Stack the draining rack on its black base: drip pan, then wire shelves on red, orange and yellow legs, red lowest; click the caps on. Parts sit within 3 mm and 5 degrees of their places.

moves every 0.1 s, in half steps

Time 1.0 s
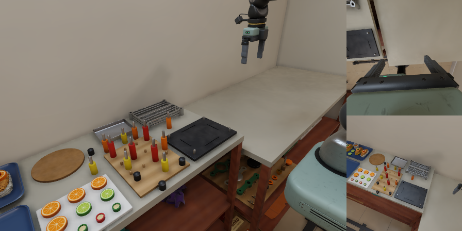C528 R581556469500600500576500566110e621480389

hold
B500503500
B500511500
B500523500
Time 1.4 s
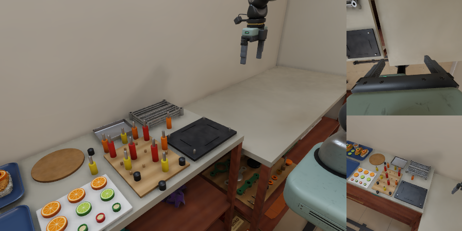C528 R579556467500600500576500566110e620480388

B500534500
B500544500
B500551500
B500557500
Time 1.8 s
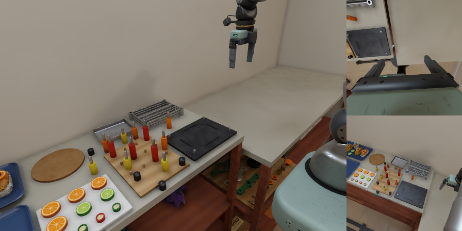C528 R563556453500600500576500566110e606480376

B500562500
B500564500
B500564500
B500562500
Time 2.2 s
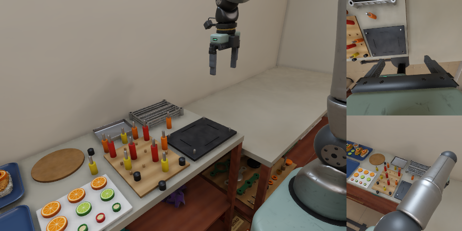C528 R542556435500600500576500566110e584480358

B500558500
B500553500
B500546500
B500537500
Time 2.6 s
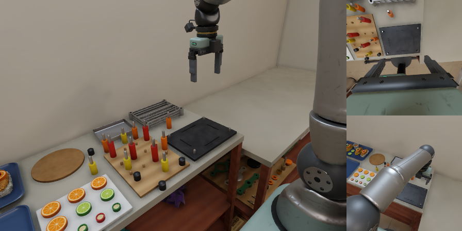C528 R525556420500600500576500566110e566480342

B500526500
B500515500
hold
hold
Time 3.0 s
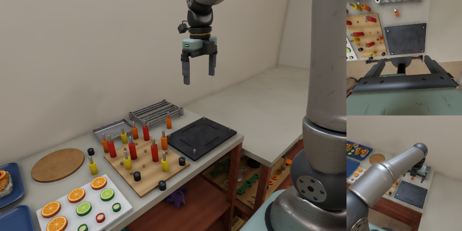C528 R521556416500600500576500566110e561480337

R487508506500500500460 B500500500
R468518511500500500460
R441532521500500500460
R428542530500502500460
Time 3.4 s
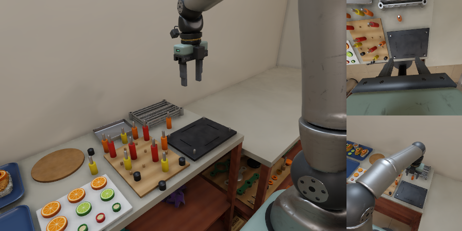C528 R511561420500600500576500565043e557482342

R417548535500502500467
R413550532
R414550534500502500500
R414548534
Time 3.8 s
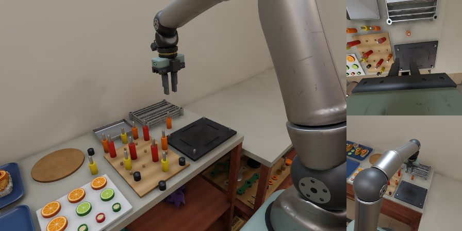C528 R492572427501600499577500564026e544488355

R414550534501502502500
R412550533501504502500
R412548535
R412550535501502502500
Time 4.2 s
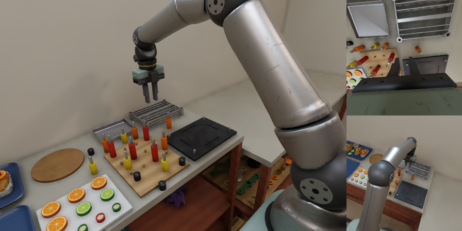C528 R473583435501600499578500563026e530499366

R416550533
R416550533501502502500
R414552534
R418552532500502500500
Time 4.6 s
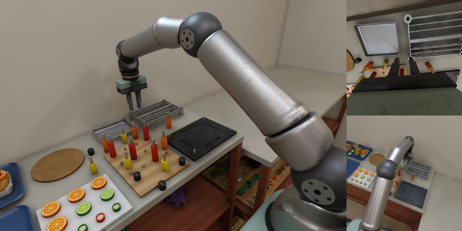C528 R454594442500600499579500562026e516516376

R429550527
R446542521503502501500
R468528513
R487514506
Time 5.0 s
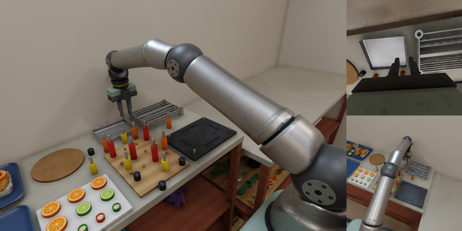C528 R444602446500600500579500561026e507533382

R496504502
R498500501
hold
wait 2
R506510504
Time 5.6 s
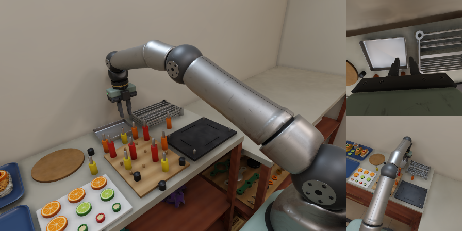C528 R444603446500600500579500561026e507534382

R510524506
R509542505
R505554502
R503550501
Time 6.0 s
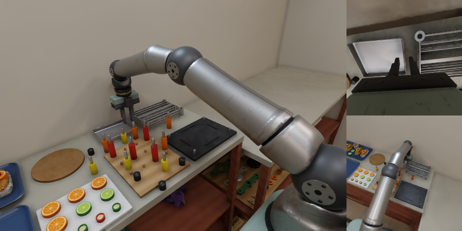C528 R445612447500600500579500561026e507535383

R501534502
R501518502
R500508500
R500504500
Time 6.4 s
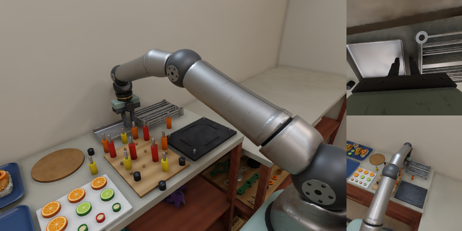C528 R445616447500600500579500561026e507537383

hold
R500500500500500500475
hold
hold
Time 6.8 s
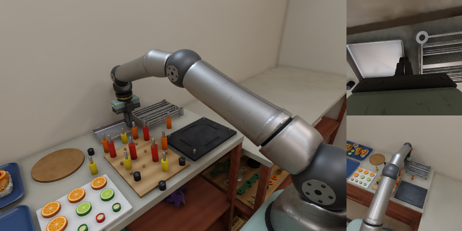C528 R445616447500600500579500561002e507537383

hold
R500498500
R500486500
R502470499
R504446498
